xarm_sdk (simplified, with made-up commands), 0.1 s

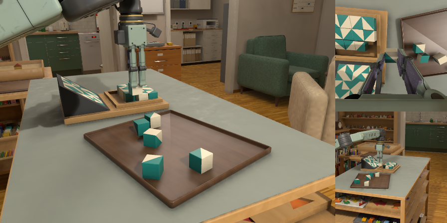R 692 180 116, 0 0 -100, 7 -100 0, 31. Base. Camera 472 -538 272, 38 86 -33, 91 -41 -2
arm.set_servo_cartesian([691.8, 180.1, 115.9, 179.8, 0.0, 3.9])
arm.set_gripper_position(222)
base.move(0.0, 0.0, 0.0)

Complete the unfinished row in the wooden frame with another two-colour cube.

arm.set_servo_cartesian([694.4, 221.7, 114.0, 179.8, 0.0, 1.4])
arm.set_gripper_position(197)
base.move(-0.1, -0.1, 0.0)
